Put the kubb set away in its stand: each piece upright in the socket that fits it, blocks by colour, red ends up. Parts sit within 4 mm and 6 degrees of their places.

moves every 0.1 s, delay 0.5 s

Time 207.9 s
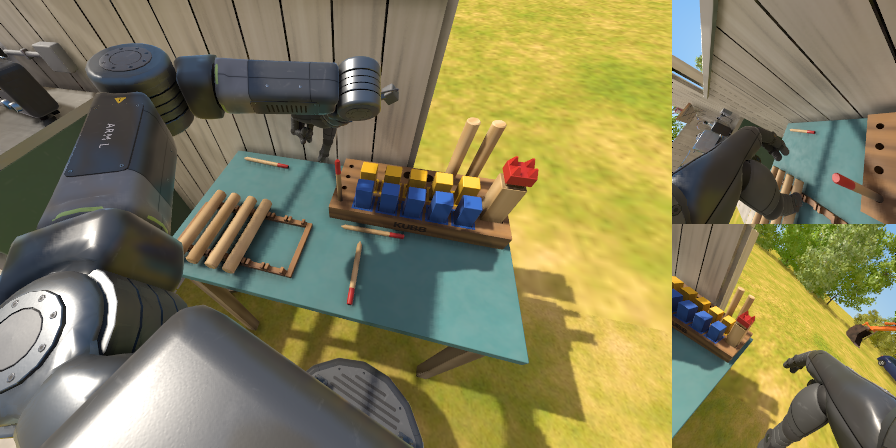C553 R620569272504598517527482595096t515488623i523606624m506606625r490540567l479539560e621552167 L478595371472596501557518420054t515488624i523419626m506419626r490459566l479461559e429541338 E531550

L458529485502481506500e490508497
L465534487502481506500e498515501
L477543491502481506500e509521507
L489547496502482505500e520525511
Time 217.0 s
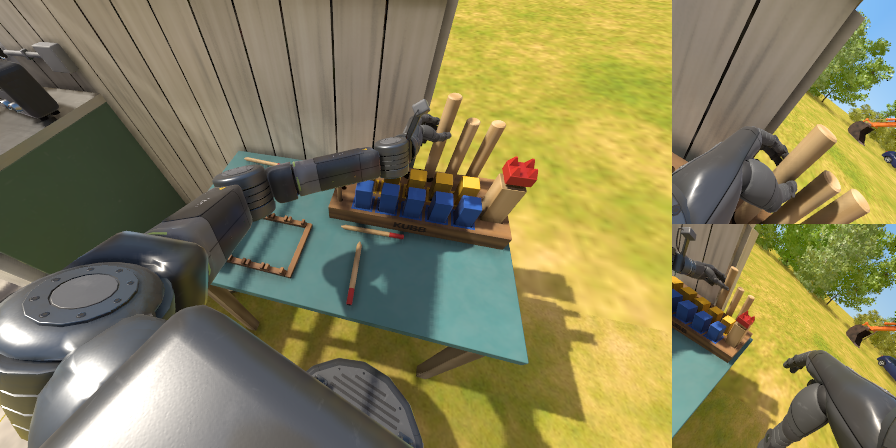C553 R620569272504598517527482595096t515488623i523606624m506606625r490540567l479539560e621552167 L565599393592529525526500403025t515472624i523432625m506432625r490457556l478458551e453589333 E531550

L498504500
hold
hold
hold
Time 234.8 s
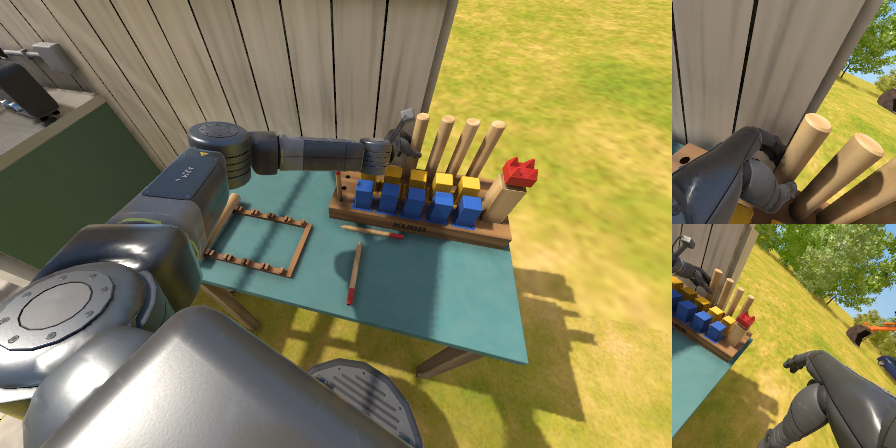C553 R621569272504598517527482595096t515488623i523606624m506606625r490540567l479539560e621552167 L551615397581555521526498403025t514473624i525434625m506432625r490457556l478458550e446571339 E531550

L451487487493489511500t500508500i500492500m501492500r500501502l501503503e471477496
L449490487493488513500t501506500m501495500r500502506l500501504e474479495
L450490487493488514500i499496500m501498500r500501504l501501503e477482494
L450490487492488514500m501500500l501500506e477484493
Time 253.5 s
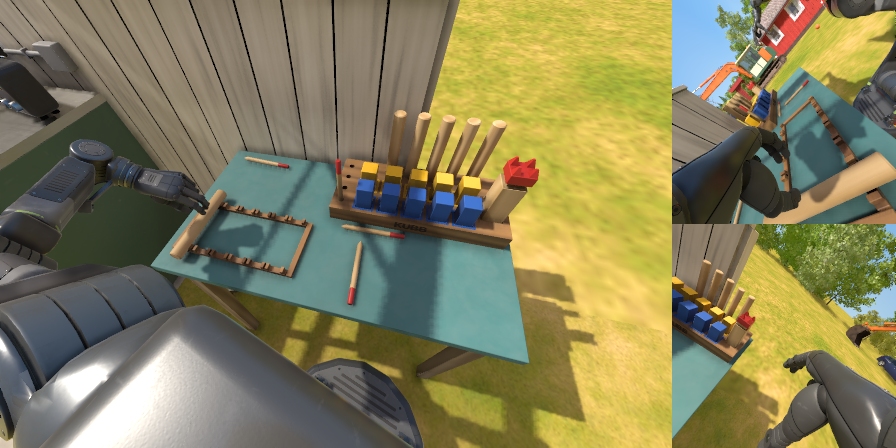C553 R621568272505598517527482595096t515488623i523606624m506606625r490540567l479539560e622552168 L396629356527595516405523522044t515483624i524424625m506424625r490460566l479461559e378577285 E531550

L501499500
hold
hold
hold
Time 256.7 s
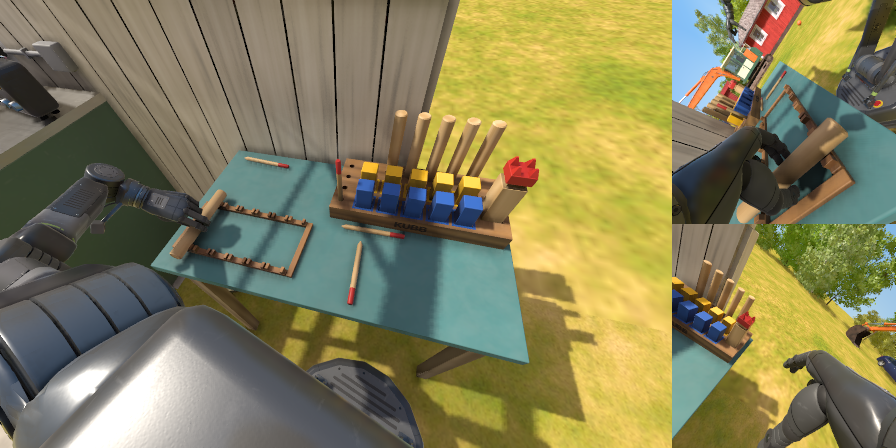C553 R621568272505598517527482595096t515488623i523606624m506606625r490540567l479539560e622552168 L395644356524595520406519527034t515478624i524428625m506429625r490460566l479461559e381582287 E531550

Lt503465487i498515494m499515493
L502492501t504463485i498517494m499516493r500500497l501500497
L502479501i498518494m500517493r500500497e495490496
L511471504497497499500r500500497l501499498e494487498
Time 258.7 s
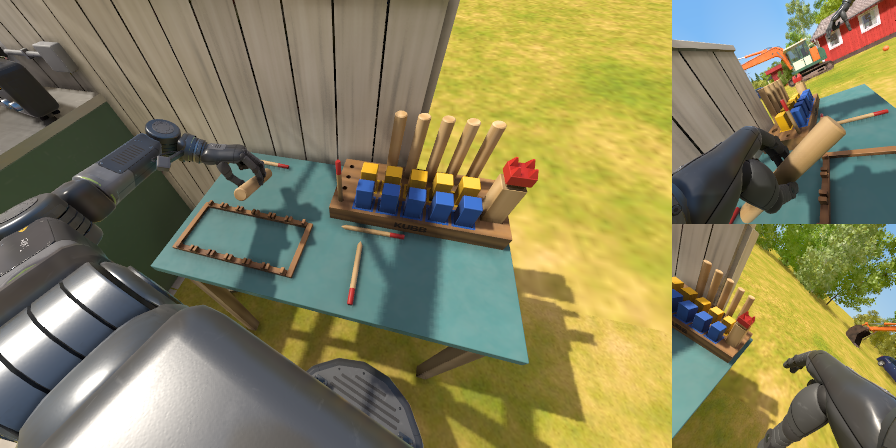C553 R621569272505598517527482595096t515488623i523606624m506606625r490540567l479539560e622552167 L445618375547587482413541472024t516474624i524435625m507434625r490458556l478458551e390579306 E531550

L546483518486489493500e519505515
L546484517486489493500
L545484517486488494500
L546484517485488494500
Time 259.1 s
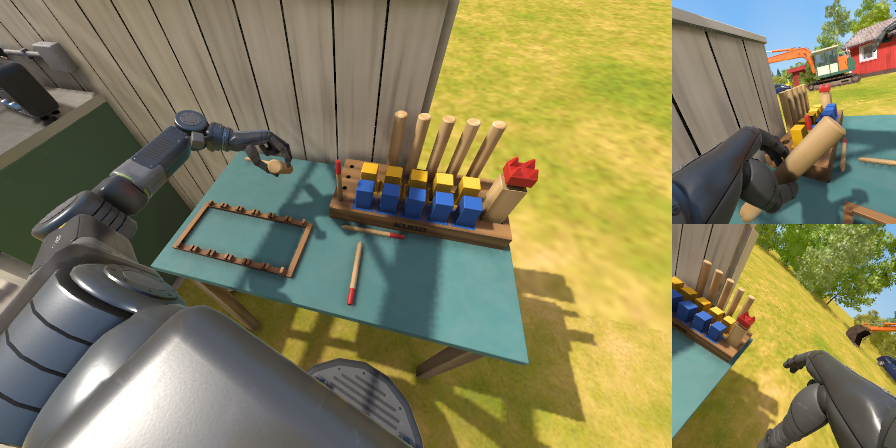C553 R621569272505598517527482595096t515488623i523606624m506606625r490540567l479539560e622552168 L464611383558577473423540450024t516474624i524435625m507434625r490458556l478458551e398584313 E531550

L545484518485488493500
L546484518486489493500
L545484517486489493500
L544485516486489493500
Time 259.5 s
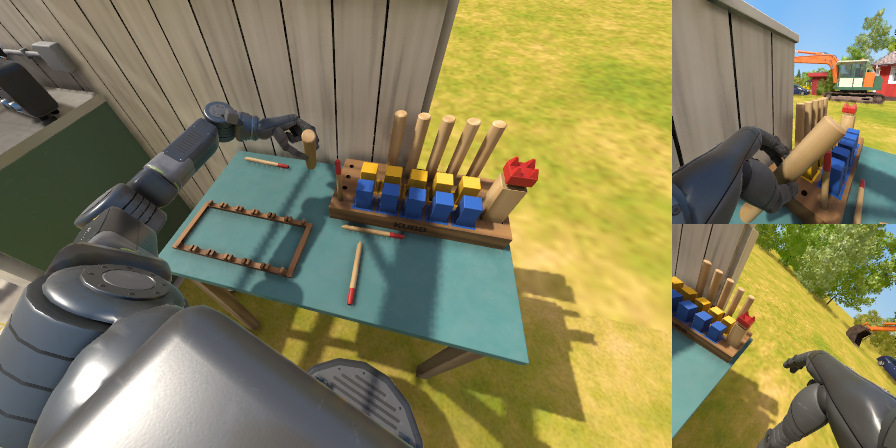C553 R621569272505598517527482595096t515488623i523606624m506606625r490540567l479539560e622552167 L483604390569565468436535432024t516474624i524435625m507434625r490458556l478458551e407586319 E531550

L543487516485488493500
L539493514485489494500
L531504511486489494500e517501506
L519517507488490494500e511506501
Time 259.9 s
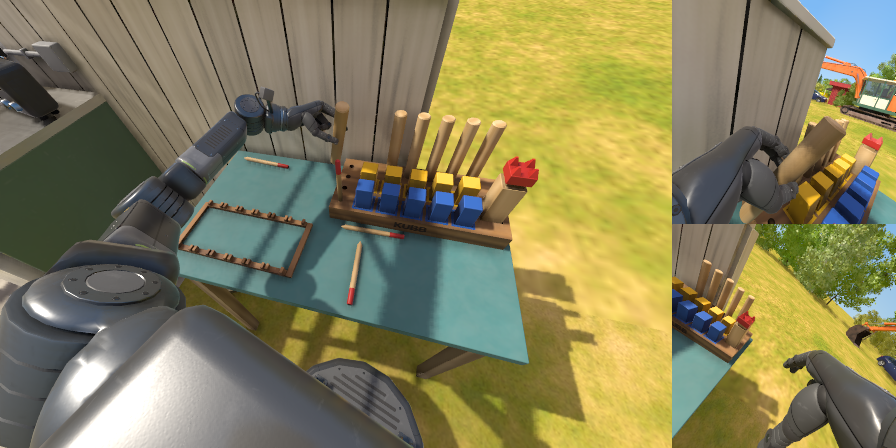C553 R621569272505598517527482595096t515488623i523606624m506606625r490540567l479539560e622552167 L503598397580551467450524416024t516474624i524435625m507434625r490458556l478458551e418588325 E531550

L507526503492493496500
L500523500496496498500
L498513499
hold
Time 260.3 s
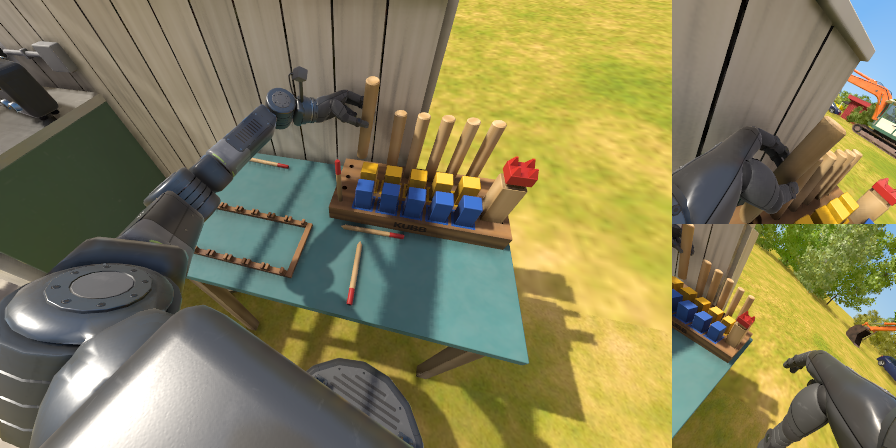C553 R620569272505598517527482595096t515488623i523606624m506606625r490540567l479539560e621552167 L520593403588537471466508406024t516474624i524435625m507434625r490458556l478458551e428588330 E531550

L500499499500500500500
hold
hold
L499500499501500501500
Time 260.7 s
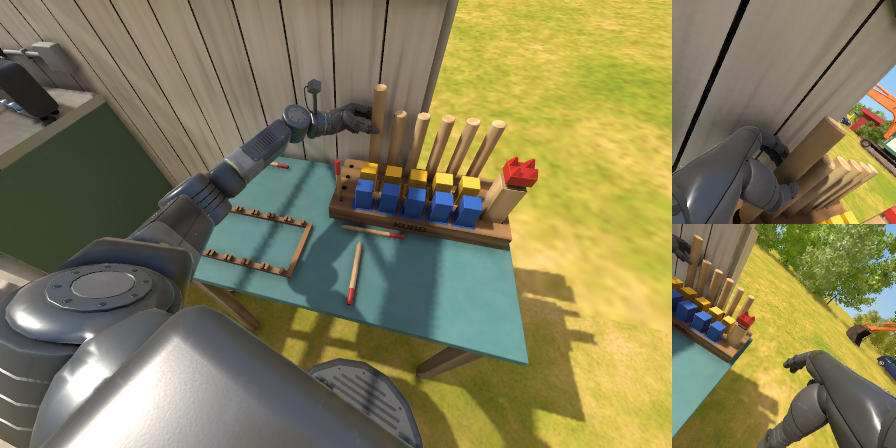C553 R621569272505598517527483595096t515488623i523606624m506606625r490540567l479539560e621552167 L524602405592529476474500403024t516474624i524435625m507434625r490458556l478458551e430592328 E531550

L499503499
L499505499
L499506499
L499506499
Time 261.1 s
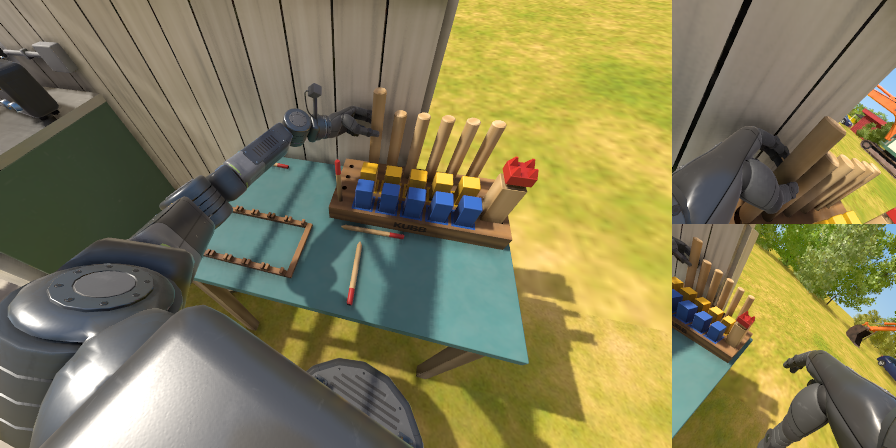C553 R621569272505598517527482595096t515488623i523606624m506606625r490540567l479539560e621552167 L524603405592529476475500403024t516474624i524435625m507434625r490458556l478458551e430592328 E531550

L499507499
L499504499500500501500
hold
hold
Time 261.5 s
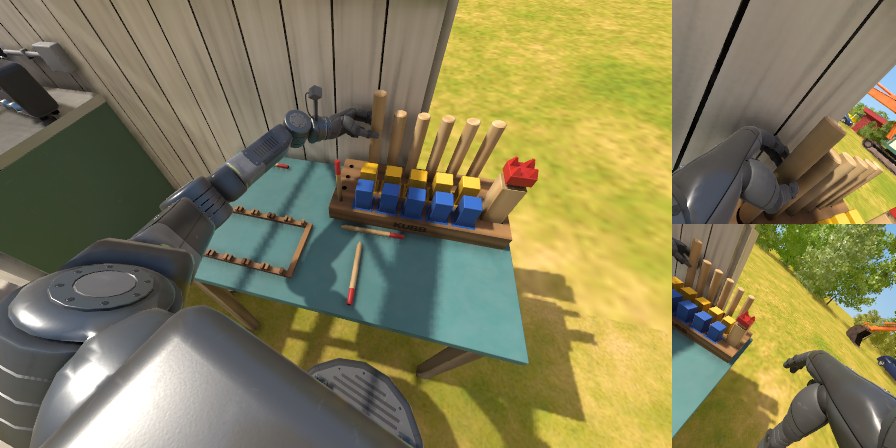C553 R621569272505598517527482595096t515488623i523606624m506606625r490540567l479539560e621552167 L524605405592530476475500403024t516474624i524435625m507434625r490458556l478458551e430593328 E531550

hold
hold
hold
hold
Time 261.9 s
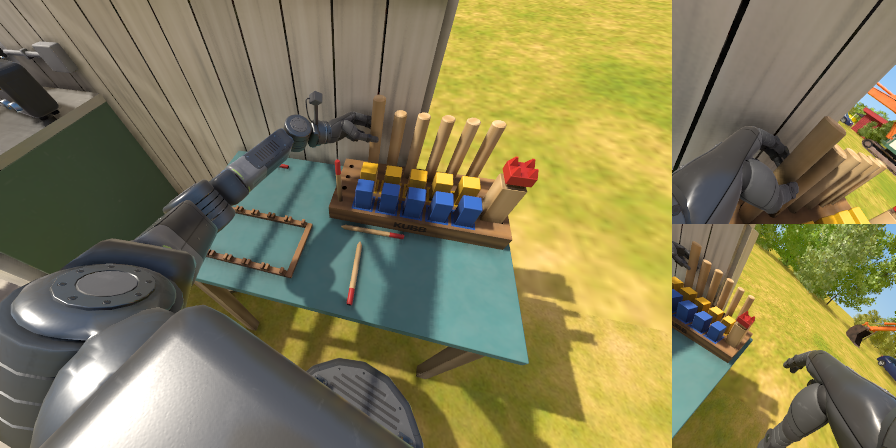C553 R621569272505598517527483595096t515488623i523606624m506606625r490540567l479539560e621552167 L523607404592531476474500403024t516474624i524435625m507434625r490458556l478458551e430593327 E531550

L498498499
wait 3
L499503500
L499508500
L500512499
L500513499
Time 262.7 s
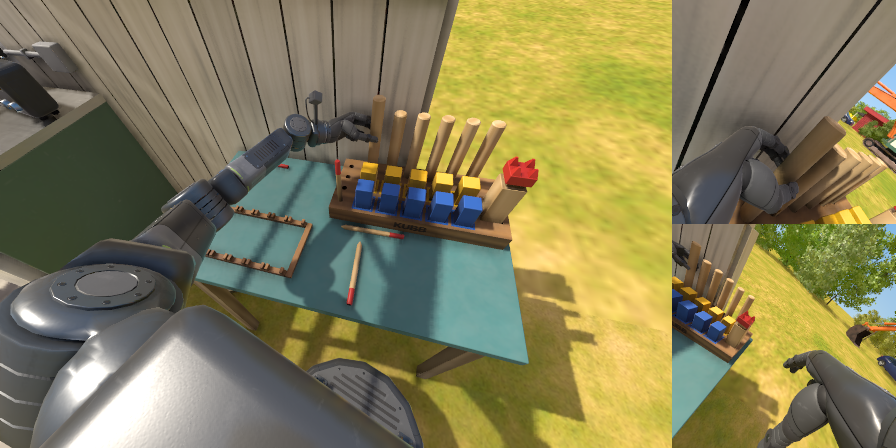C553 R621569272505598517527482595096t515488623i523606624m506606625r490540567l479539560e621552167 L523607404592531476475500403024t516474624i524435625m507434625r490458556l478458551e430593327 E531550

L500514499
L499513500
L500508499
hold
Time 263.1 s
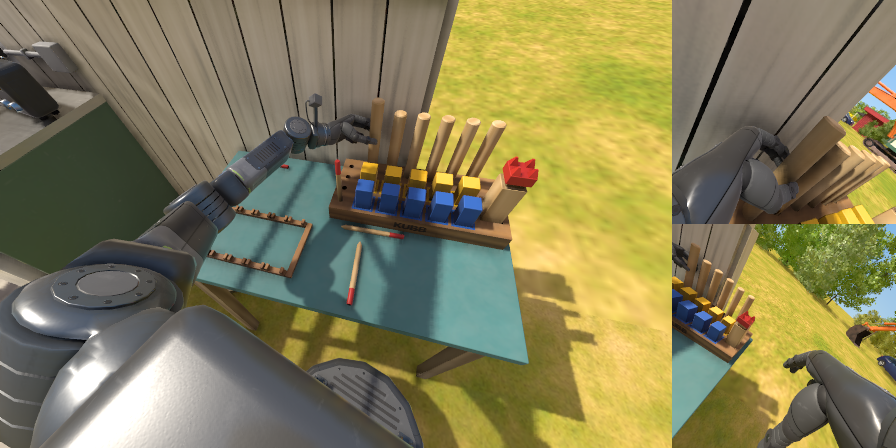C553 R621569272505598517527482595096t515488623i523606624m506606625r490540567l479539560e621552167 L523610404592531476475500403024t516474624i524435625m507434625r490458556l478458551e431595327 E531550

hold
L498498500t502472490i498514495m499513495
L496497500t500490498i499505499m500505499
L489490502t500501500i500499500m500499500
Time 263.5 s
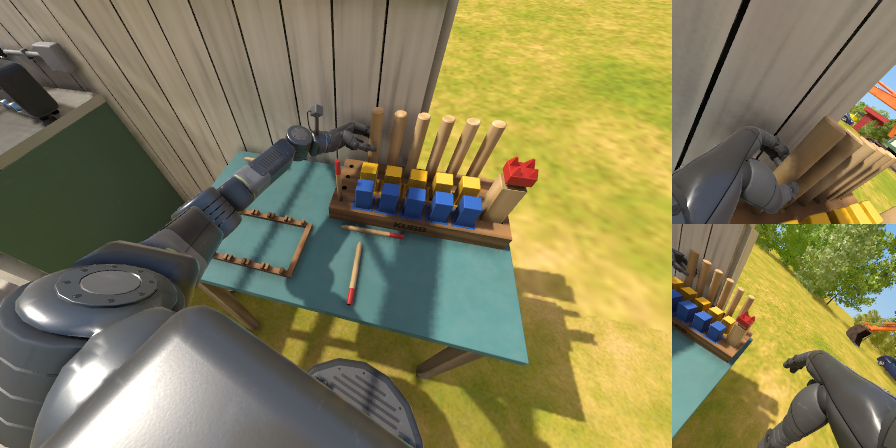C553 R620569272505598517527482595096t515488623i523606624m506606625r490540567l479539560e621552167 L523616404592531476474500403024t516474624i524435625m507434625r490458556l478458551e433597325 E531550

L479483503t500501500m500499500
L465481504502500504500t501501500i500498500m500498500
L454486504503501509500t501501500i500498500m500498500e467479500
L447493503504501514500t500505500i500495500m500494500r500501502l500501502
L445498502504501517500i500494500r500501504
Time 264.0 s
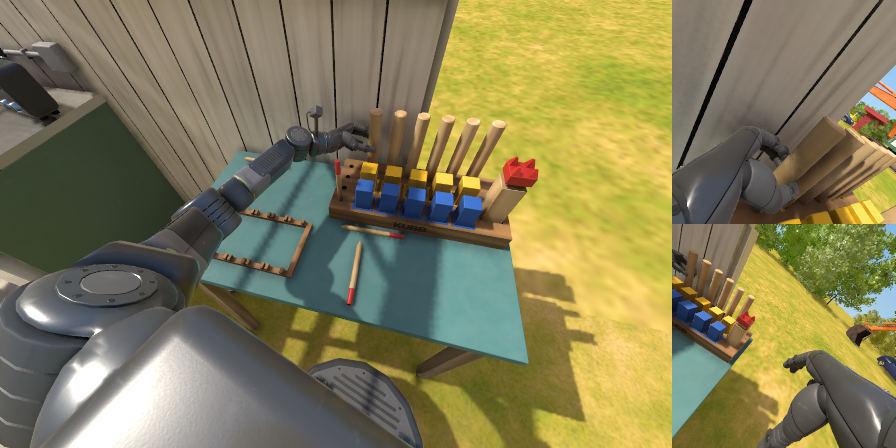C553 R620569272505598517527483595096t515488623i523606624m506606625r490540567l479539560e621552167 L521614405592531476474500403027t515476625i524434625m507433626r490458556l478458551e432597325 E531550

L444501502505501519500l501502505
L444501502506501519500i499498500r500501506l500501503
L445501502506501519500l501502504
L446502501505501519500r500501505l501502503
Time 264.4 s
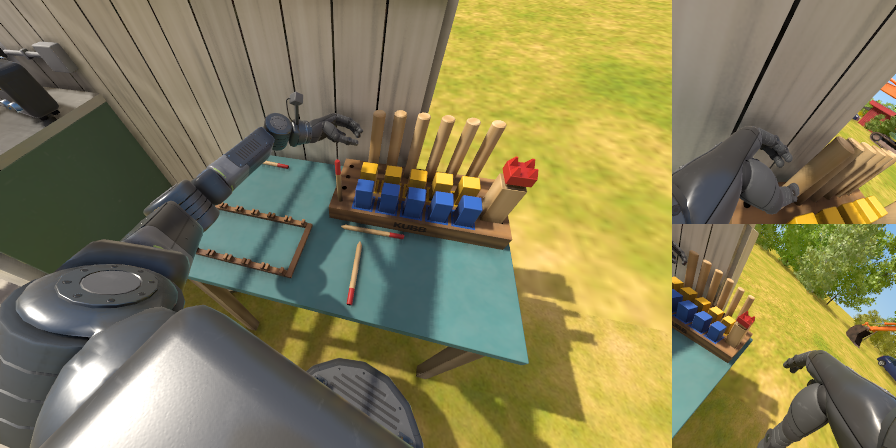C553 R621569272505598517527482595096t515488623i523606624m506606625r490540567l479539560e622552167 L505609407588542477474501403032t516478625i524431626m507430626r490458556l478458551e420589325 E531550

L445501502505501519500r500500502l501501503
L445502502505501519500t500499500r500500502
L447502502505501519500e483480493
L449504503506501519500l500500501
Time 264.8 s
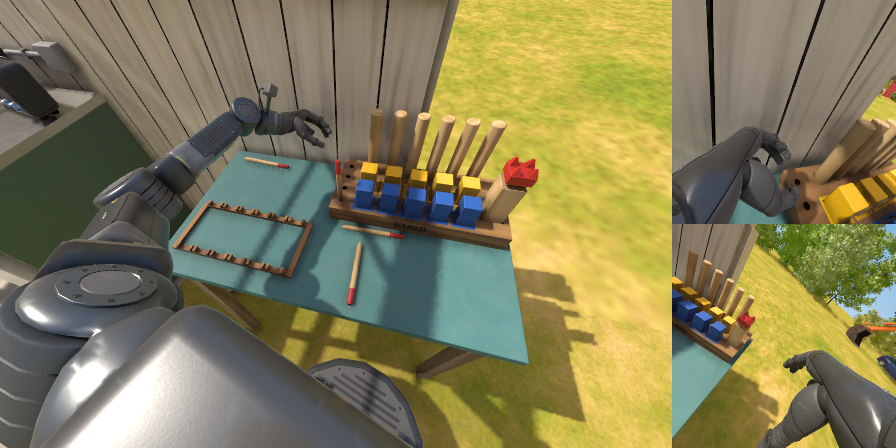C553 R621569272505598517527482595096t515488623i523606624m506606625r490540567l479539560e622552167 L481611408573565480473501404039t515481624i524426626m506426625r490460563l478460556e408580323 E531550

L454507506506501519500
L461512509505501519500
L473518515505501519500
L484525521506501519500
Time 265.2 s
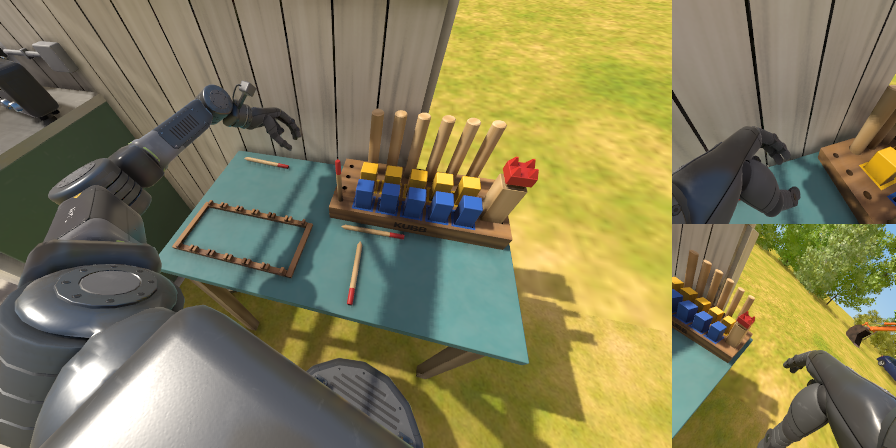C553 R621569272505598517527482595096t515488623i523606624m506606625r490540567l479539560e622552167 L458613409552584485471501404039t515480624i523426626m506426625r490460566l479461559e400572320 E531550

L498532528506501519500
L507537530505501518500
L511536525504501514500
L508530517504500510500
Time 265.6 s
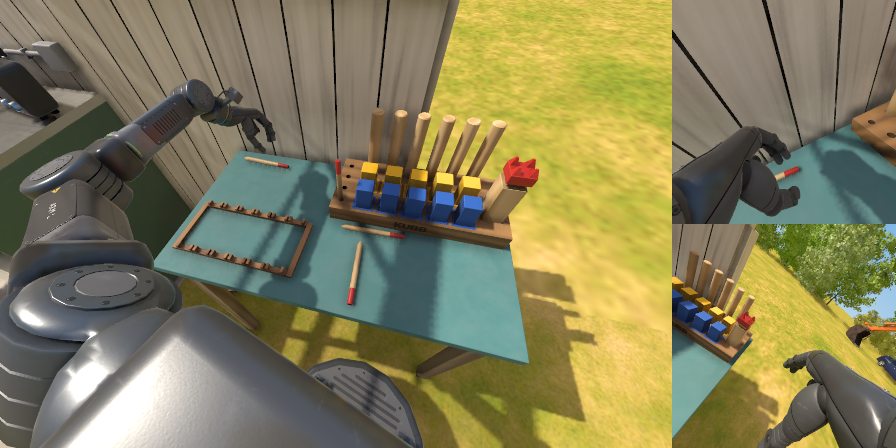C553 R621568272505598517527482595096t515488623i523606624m506606625r490540567l479539560e622552168 L440618413528596492470500405039t515480624i523426626m506426625r490460566l479461560e399570320 E531550

L504517509
L502506502501500502500
L500499500
hold
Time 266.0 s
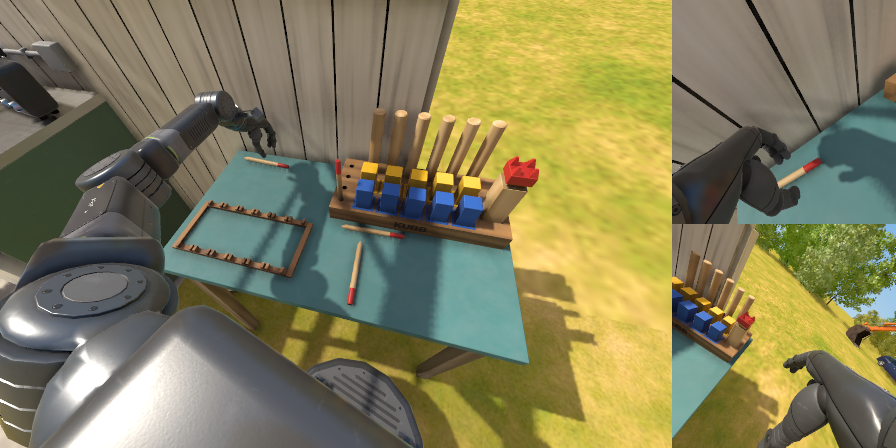C553 R621569272505598517527482595096t515488623i523606624m506606625r490540567l479539560e622552167 L440633424505600498468499405039t515480624i523426626m506426625r490460566l479461560e412576327 E531550

hold
hold
hold
hold
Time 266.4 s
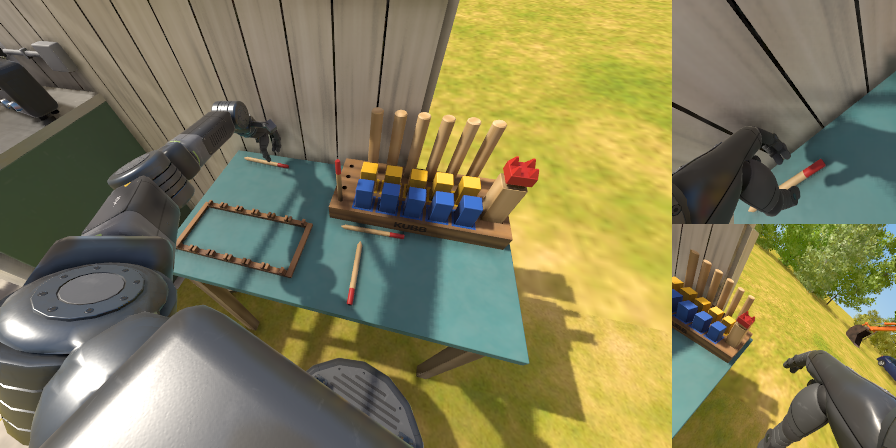C553 R621568272505598517527482595096t515488623i523606624m506606625r490540567l479539560e622552167 L440637427500600500468500405039t515480624i523426626m506426625r490460566l479461560e417578329 E531550

hold
hold
hold
L501509499t500497500i500504500m500504500
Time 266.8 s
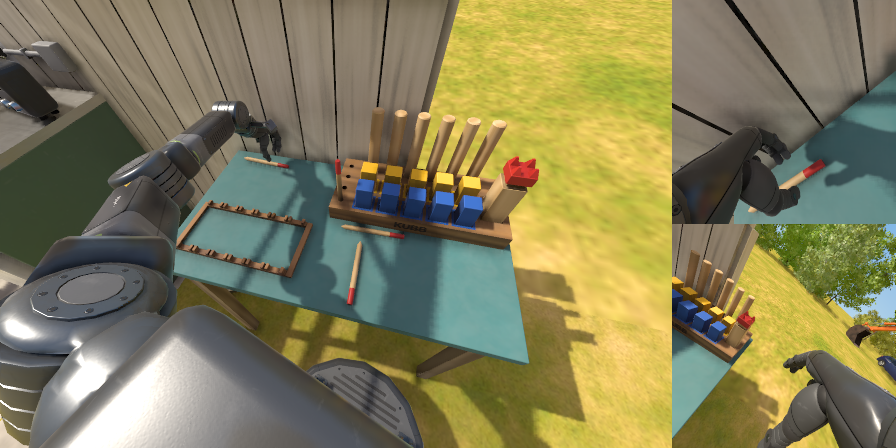C553 R621569272505598517527482595096t515488623i523606624m506606625r490540567l479539560e622552167 L440637427500600500468500405039t515480624i523426626m506426625r490460566l479461560e417578329 E531550

L501518498t500495500i500505500m500505500
L501522498i500505500m500505500
L499519499t500495500i500504500m500504500
L500515500t500493499i500504499m500504499r500500499l500499499
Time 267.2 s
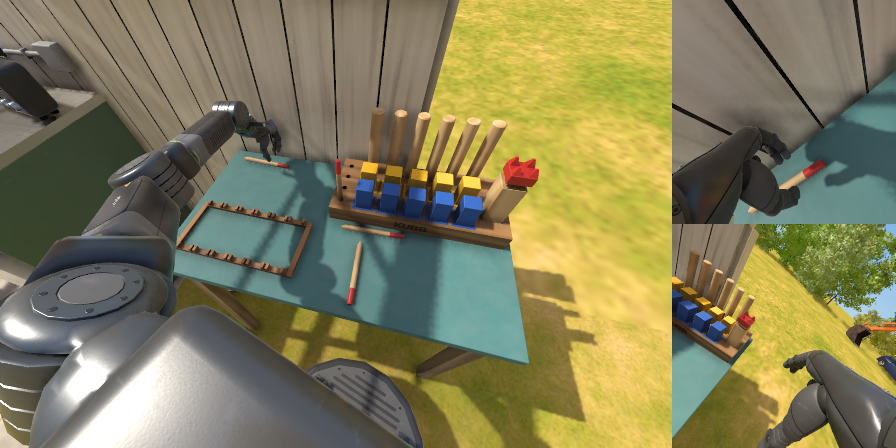C553 R621569272505598517527482595096t515488623i523606624m506606625r490540567l479539560e622552167 L440637427500600500468500405039t515480624i523426626m506426625r490460566l479461560e417578329 E531550

L500511500t499499500i500501500m500501500r499500500l500499500
Lt499500500r499500500
L500501499r500500501l500500501
hold
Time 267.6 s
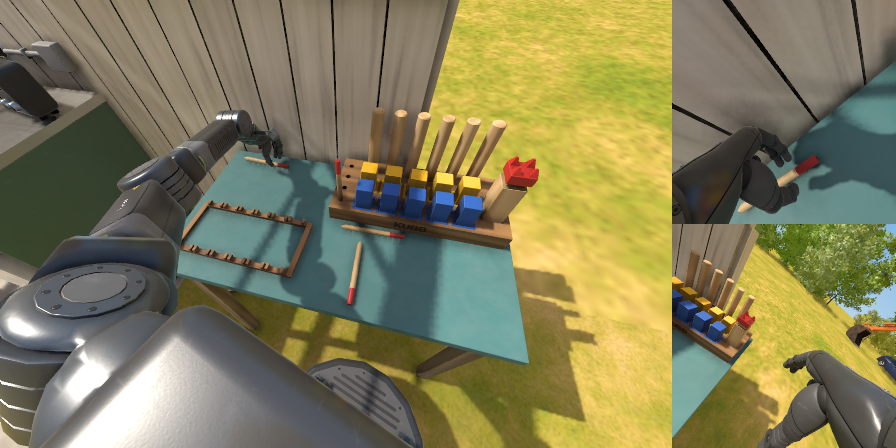C553 R621569272505598517527482595096t515488623i523606624m506606625r490540567l479539560e622552167 L441645426500600500468500405028t516475624i523432626m506432625r490460566l479461560e420581329 E531550

hold
Lt500502500
Lt500497500i500504500m500504500
Lt500496500i500505500m500505500
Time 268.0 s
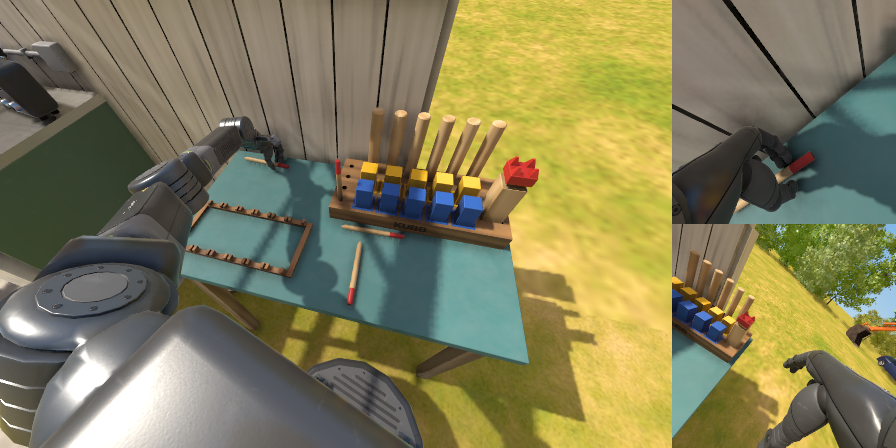C553 R621569272505598517527482595096t515488623i523606624m506606625r490540567l479539560e622552167 L441648427500600500468500405024t515472624i523433625m506433625r490460566l478460560e421582330 E531550

Li500505500m500505500
L500501499500500500500t500496500i500506500m500505500
Lt500497500i500506500m500505500
Lt500497501i500506500m500505500
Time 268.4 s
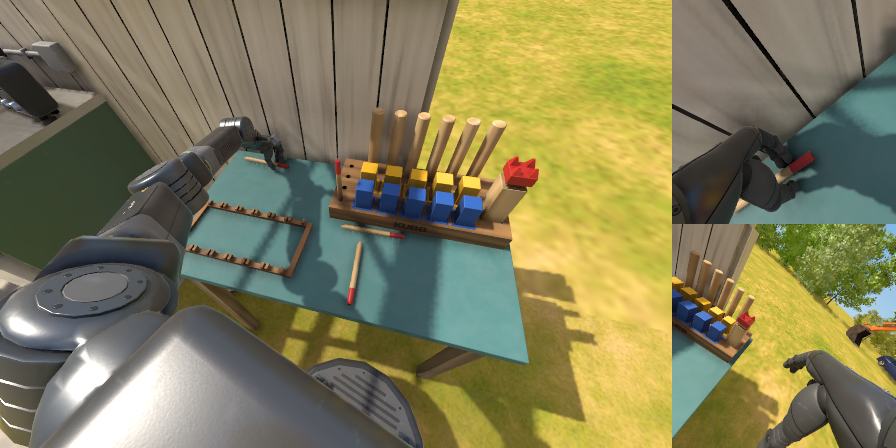C553 R621569272505598517527482595096t515488623i523606624m506606625r490540567l479539560e622552167 L441648427500600500468500405023t515472624i523434626m506434625r490460566l478461560e421582330 E531550

Lt500496500i500507499m500506499
Lt500501500i500507499m500500499
Lt500496499i499503499m500503499r500500499l501500499
Lt501491497i499504498m499504498r500500497l501500498
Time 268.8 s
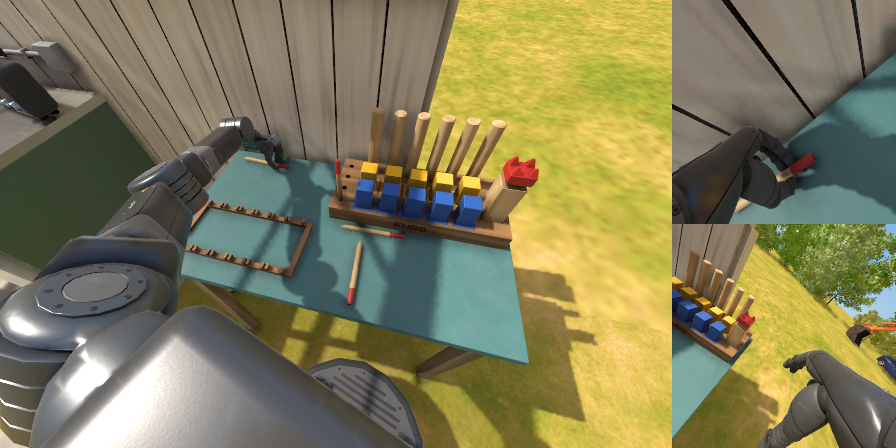C553 R621569272505598517527482595096t515488623i523606624m506606625r490540567l479539560e622552167 L441648427500600500468501405012t515467624i524440626m506440626r490460566l478461560e421582330 E531550

Lt501486496i498505498m499506498l501500497
Lr500500497
Li499506498r500500497l501500497
Lr500500497
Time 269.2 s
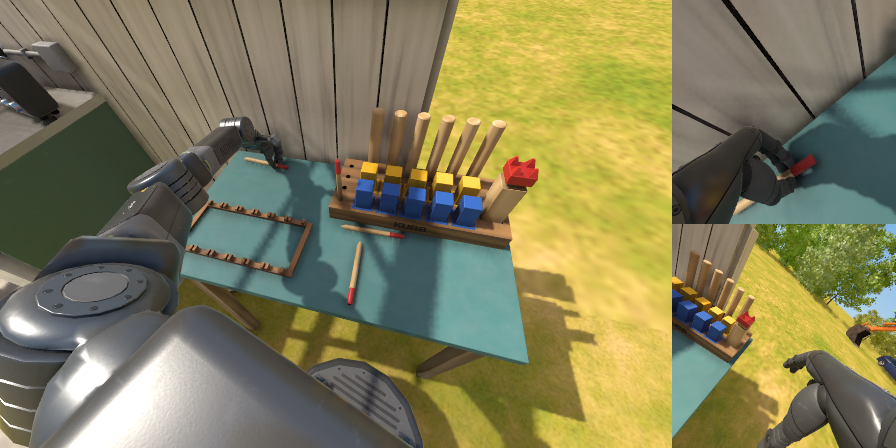C553 R621569272505598517527482595096t515488623i523606624m506606625r490540567l479539560e622552167 L441648427500600500468500405010t515468625i524443626m507442625r490460566l478461560e421582330 E531550

L499497499
L499485499r500500497l500500498
L498471497500499497500e480486496
L495462488500498491500
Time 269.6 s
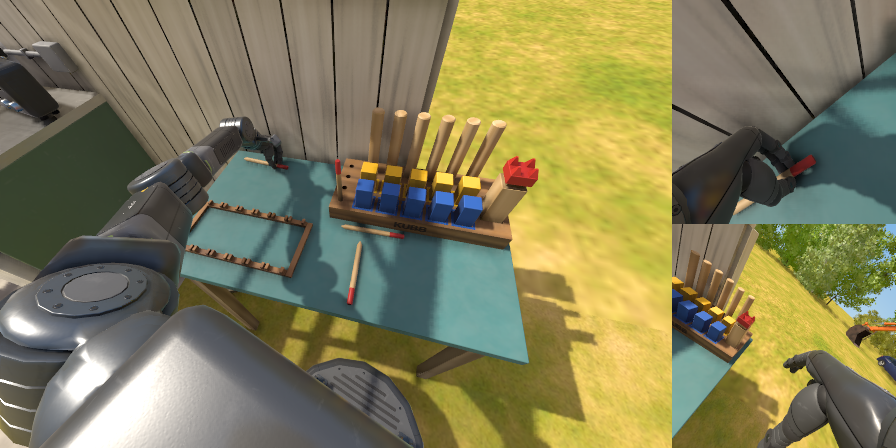C553 R621569272505598517527482595096t515488623i523606624m506606625r490540567l479539560e622552168 L441648427500600500468500405008t515466624i523443626m506443625r490460563l479461556e421582330 E531550

L491462478499496485500r500499498l500499498
L490465473498496482500
L493467474498496480500
L500470477498496479500r499499499l500499499
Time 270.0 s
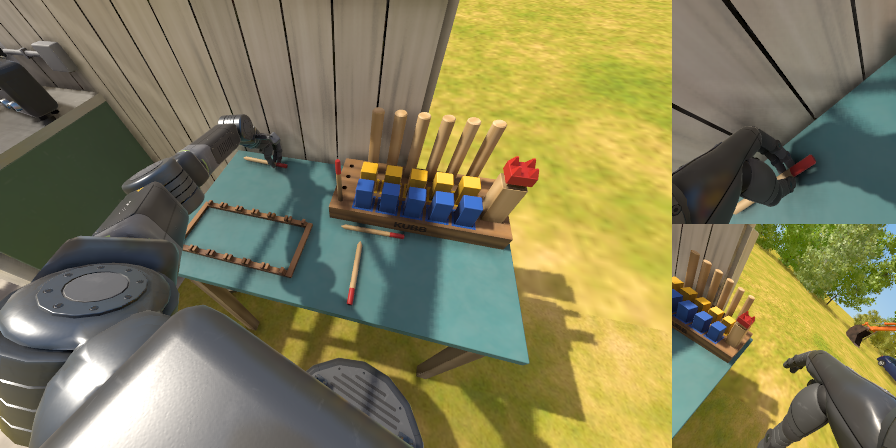C553 R621569272505598517527483595096t515488623i523606624m506606625r490540567l479539560e622552167 L441643426501600500468500405008t515466624i524443626m506443626r490460559l479461554e417580328 E531550

L507473481498496480500
L514477485497496480500
L520480490497496480500r500499499l500499499
L528483494498496480500
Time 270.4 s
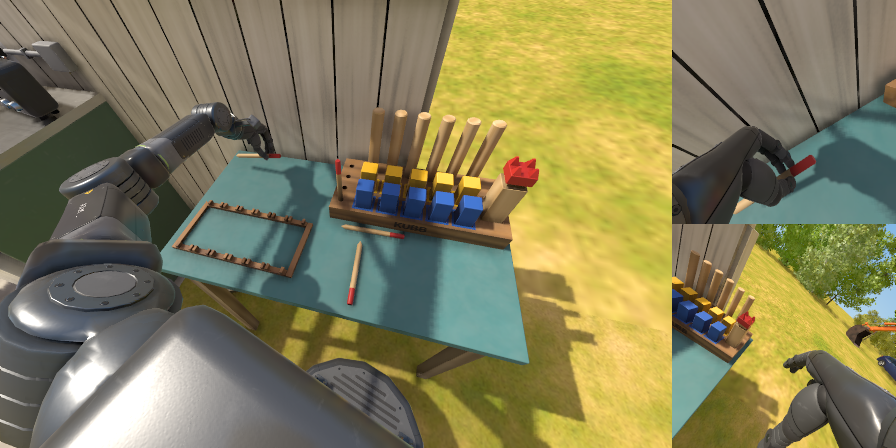C553 R621568272505598517527482595096t515488623i523606624m506606625r490540567l479539560e622552167 L438629417524597499475505403008t515466624i524443626m506443626r490459558l479460552e400574320 E531550

L533486496498496480500
L537488498498496480500
L538489499498495481500
L540489499498495481500
